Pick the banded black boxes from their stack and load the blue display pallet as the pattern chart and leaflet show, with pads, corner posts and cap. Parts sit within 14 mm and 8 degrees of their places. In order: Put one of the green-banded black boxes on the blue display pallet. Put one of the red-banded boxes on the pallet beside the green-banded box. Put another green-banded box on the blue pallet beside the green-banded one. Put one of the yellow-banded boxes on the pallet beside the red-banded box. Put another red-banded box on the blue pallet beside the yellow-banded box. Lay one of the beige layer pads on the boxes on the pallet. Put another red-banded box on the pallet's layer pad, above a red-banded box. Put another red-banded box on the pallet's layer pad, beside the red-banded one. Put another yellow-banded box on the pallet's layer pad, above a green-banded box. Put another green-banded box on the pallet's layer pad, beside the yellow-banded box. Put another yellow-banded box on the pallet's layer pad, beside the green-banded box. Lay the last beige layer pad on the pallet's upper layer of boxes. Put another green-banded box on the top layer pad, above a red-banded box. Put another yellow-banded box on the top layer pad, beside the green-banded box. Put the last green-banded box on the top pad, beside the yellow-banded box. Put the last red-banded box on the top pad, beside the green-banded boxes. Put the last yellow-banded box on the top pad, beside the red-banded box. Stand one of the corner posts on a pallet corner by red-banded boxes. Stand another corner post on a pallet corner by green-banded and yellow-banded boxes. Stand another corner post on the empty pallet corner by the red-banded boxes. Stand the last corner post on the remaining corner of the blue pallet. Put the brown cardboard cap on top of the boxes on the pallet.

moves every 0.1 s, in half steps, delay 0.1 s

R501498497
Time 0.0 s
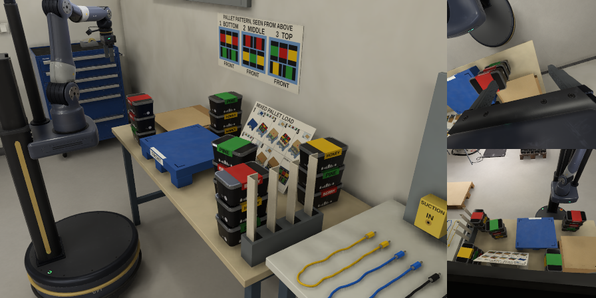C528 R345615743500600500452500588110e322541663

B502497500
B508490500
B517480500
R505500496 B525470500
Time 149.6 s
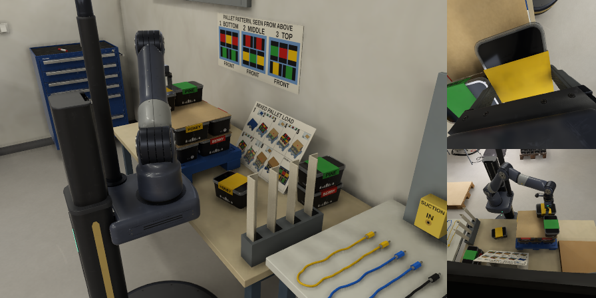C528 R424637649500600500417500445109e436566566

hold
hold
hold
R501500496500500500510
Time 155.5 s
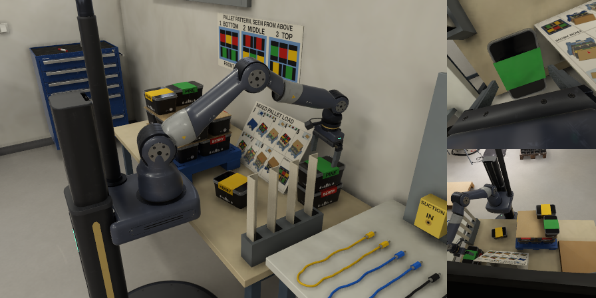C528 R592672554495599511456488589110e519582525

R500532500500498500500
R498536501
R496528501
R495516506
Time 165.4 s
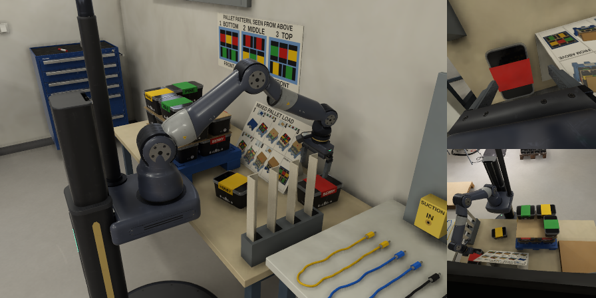C528 R586688557493599510448488585110e521586528

R522520491499508498500
R509506495
hold
R498498501
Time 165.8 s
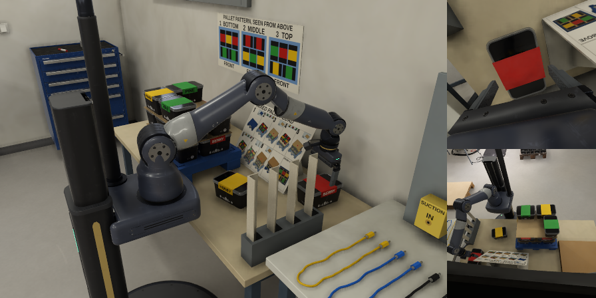C528 R592693554494599510454488588110e525593527

hold
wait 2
R498498501
hold
hold
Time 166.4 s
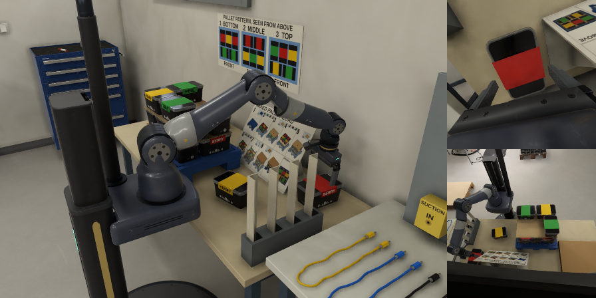C528 R592693554495599510454488588110e525592527

R497498499
hold
R497500499
R499516498
R499530498501498502500
R499534498
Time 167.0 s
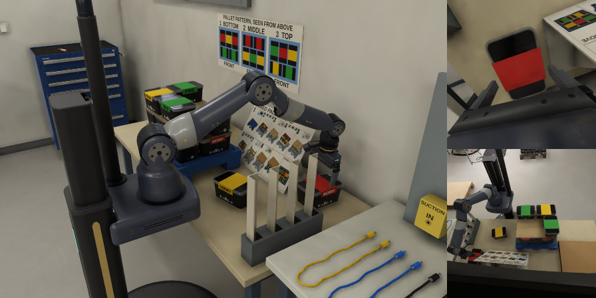C528 R592695554495599510454488588110e525593527

R497530499500498500500
R495516504
R494508508
R495508506494500495500
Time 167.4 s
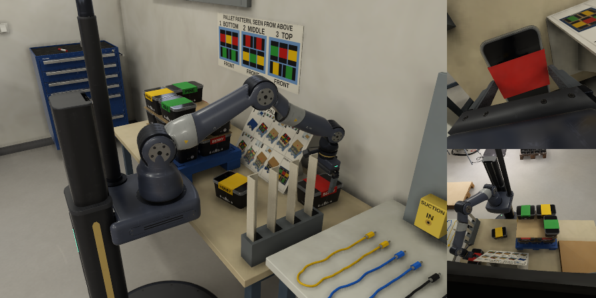C528 R592701555494599510453488587110e527597527

R497512503487500493500
R496518501487500492500
R498522501489500493500
R500514500495500497500
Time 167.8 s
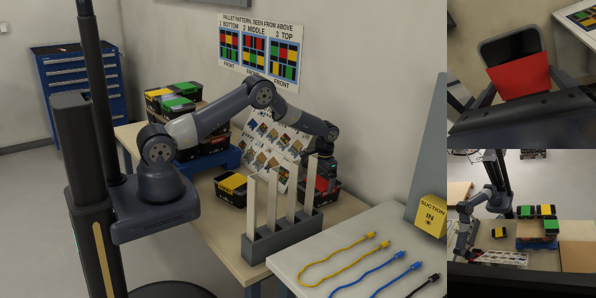C528 R591703555498600503452497588110e526597530

R499506498497500499482
hold
hold
hold
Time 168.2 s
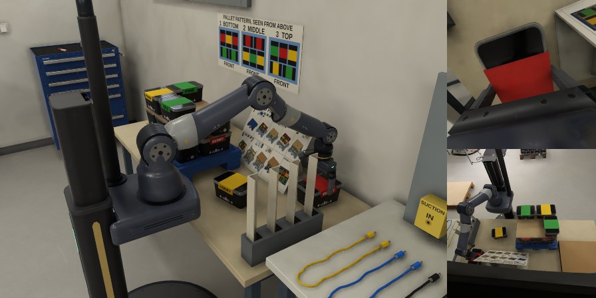C528 R591705555500600500452500588109e526598532

R497494499
R497472499
R496442499
R483410499
R466390500
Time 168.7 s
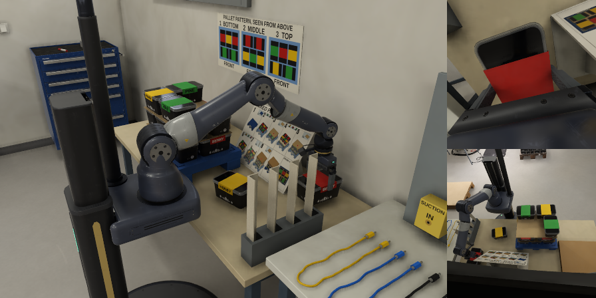C528 R591698555500600500452500588109e524595531

R449380499
R440380496
R437380492
R438382490501498502500
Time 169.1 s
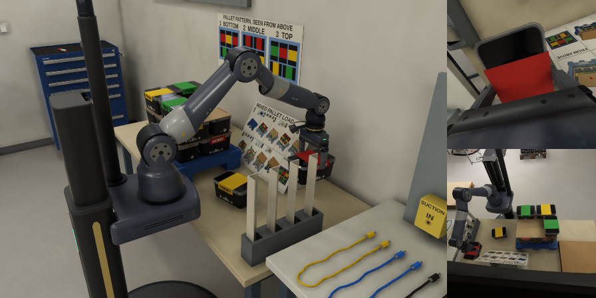C528 R580673555500600500452500588109e513574529

R434388491
R428400497
R414422512500498500500
R404442528
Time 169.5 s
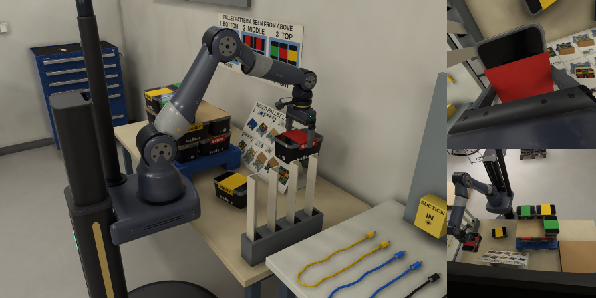C528 R565652554500600500452500588109e497558524

R397460540500498500500
R393468552500498500500
R393470567
R401468577500498500500
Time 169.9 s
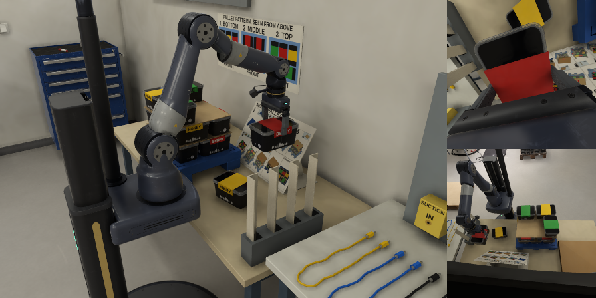C528 R545645562500600500451500587109e480548523

R404468589501496502500
R412470595
R418470599
R420468605502498499500
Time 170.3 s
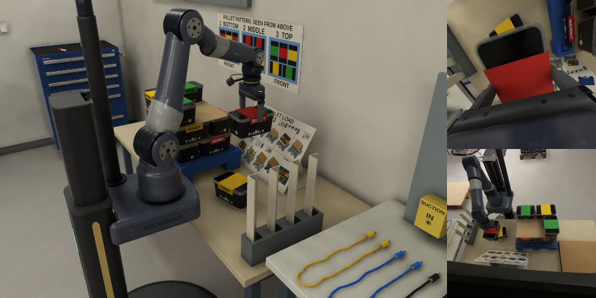C528 R525639580500600500449500586109e470545526

R423468608502496499500
R427472609
R429478608
R427482609500498500500
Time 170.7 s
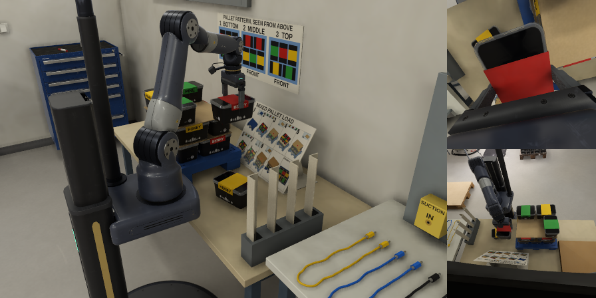C528 R506633606500600500448500585109e465547535

R425484609500496500500
R426486605
R423486602503498501500
R419488597
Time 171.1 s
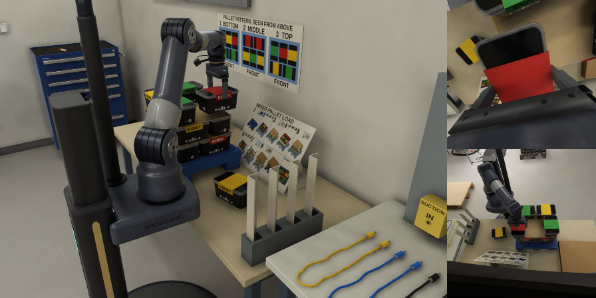C528 R490631630500600499446501584109e463554550

R426488584502498499500
R435490568502498499500
R450490549
R464492532
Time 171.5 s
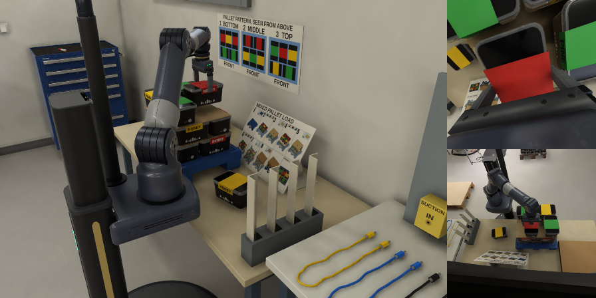C528 R474629648500600500445500584109e458563563

R483492514
R495494504500498500500
hold
hold
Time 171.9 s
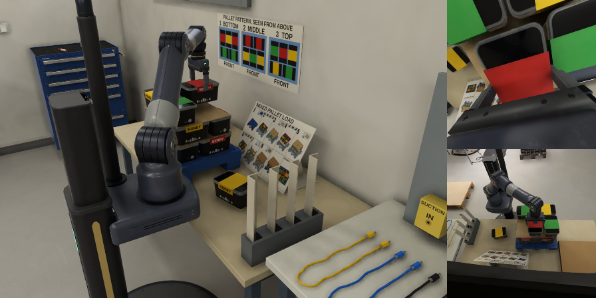C528 R471629651500600500445500583109e456567567

hold
hold
R500494494
hold
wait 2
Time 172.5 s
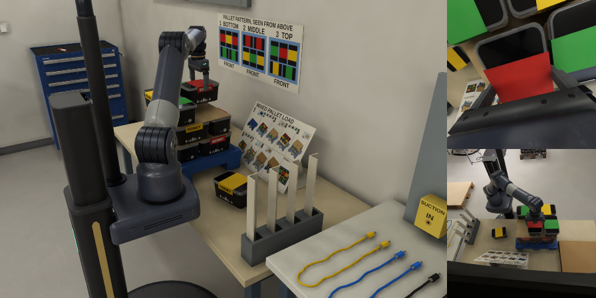C528 R471629651500600500445500583109e456567567

R497508497
R492522496
R489530497
R489528497
R489522499
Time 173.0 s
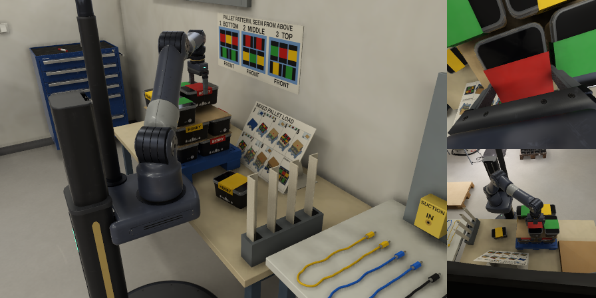C528 R470634651500600500445500583109e456567567

R493512498
R495504497
hold
hold
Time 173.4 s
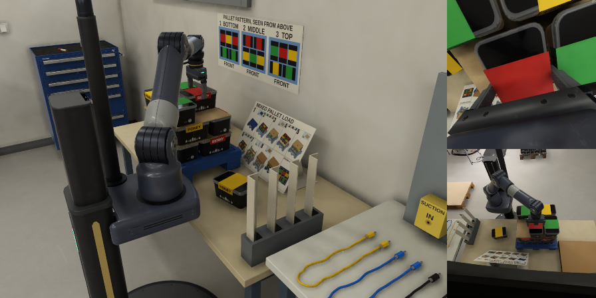C528 R468639651500600500445501583109e455567568

hold
R501498497503500501510
hold
R501492496503500501500
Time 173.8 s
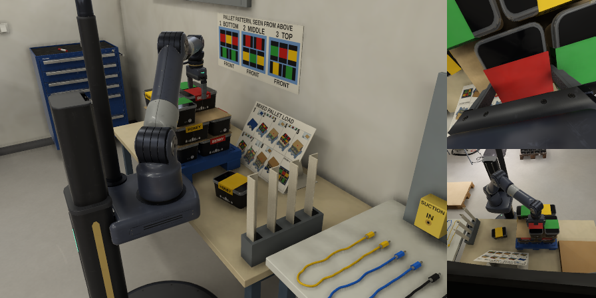C528 R468639651500600501445499583110e455567567

R499482496506500505500
R499476496511500507500
R501476497513500508500
R498482501513500507500
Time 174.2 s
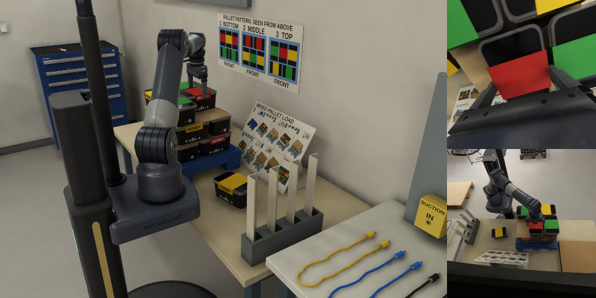C528 R468636651497600505445494583110e456564565

R495490504508500504500
R495494504
R496490501
R501476496
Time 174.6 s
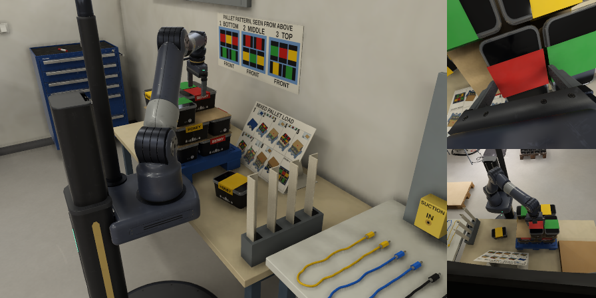C528 R467633652494599510445488583110e456562563

R502454493500502500500
R514454471496512501500
R530472434494528502500
R544494405492542500500
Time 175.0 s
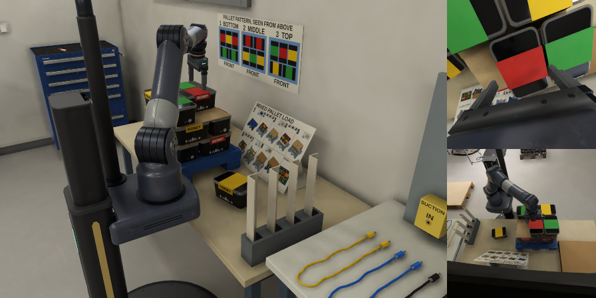C528 R470626648494599509451489586110e456560560

R549510388492550500500
R550526386490552501500
R549538388490550501500
R548554393490548501500
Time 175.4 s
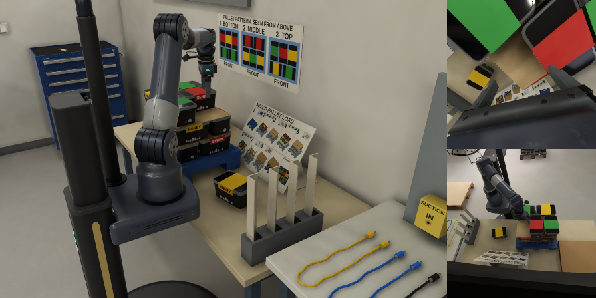C528 R480629624496600505486494599110e458550545

R544564400490544501500
R544572405492540500500
R542578407492538500500
R541586410492538500500
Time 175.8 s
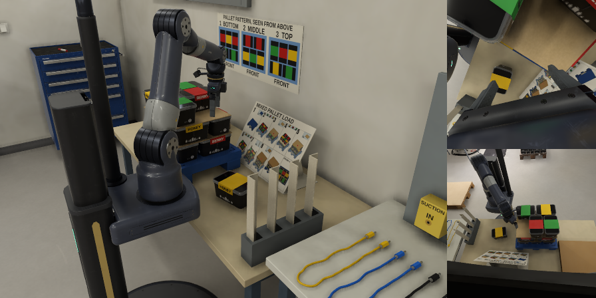C528 R489642605496600501515500599110e460546535

R537588417492536500500
R536592420494534500500
R534592422494532500500
R534596420494534500500
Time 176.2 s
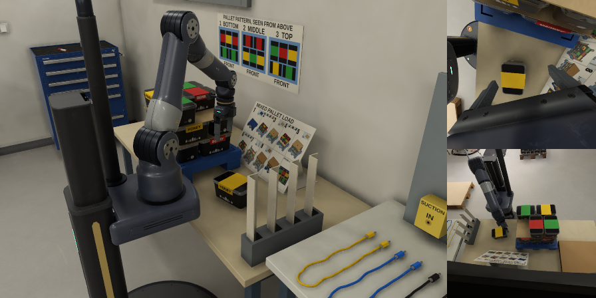C528 R498664585494600496544506590110e466547535

R534596422494534500500
R532586427494530500500
R528576435494526502500
R521562447496520501500
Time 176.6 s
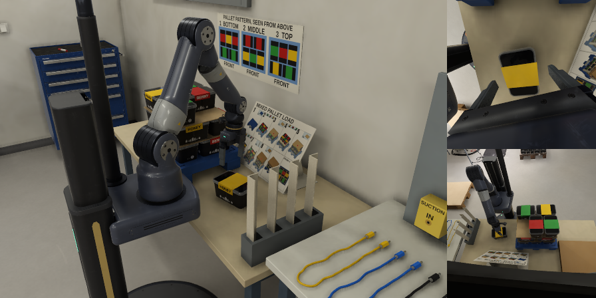C528 R505684569492599493564511576110e478553539

R515544462497516499500
R509526476497510499500
hold
hold
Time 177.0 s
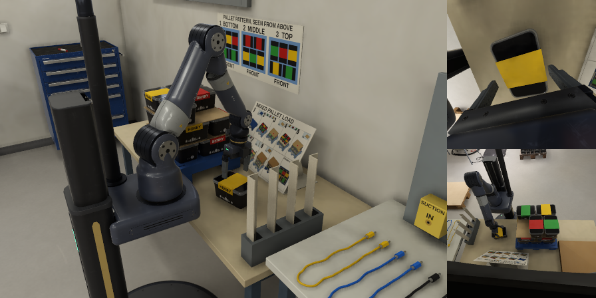C528 R508693562491599492572512569110e486558541

R499498498
hold
R499508498
R501524497500498500500
R501532497500496500500
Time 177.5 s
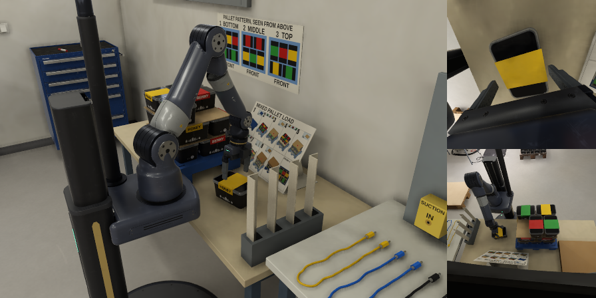C528 R508693562491599492572512569110e487559541

R499532498
R497522497
R494510494
R493508492503500497500
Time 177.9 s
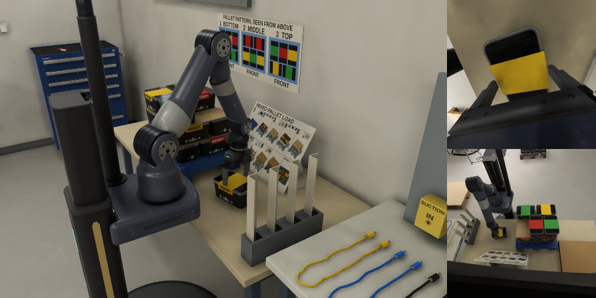C528 R508700561491599491570512570110e490563545

R496512495508500491500
R497516497511500488500
R497520497512500490500
R499518496506500494500
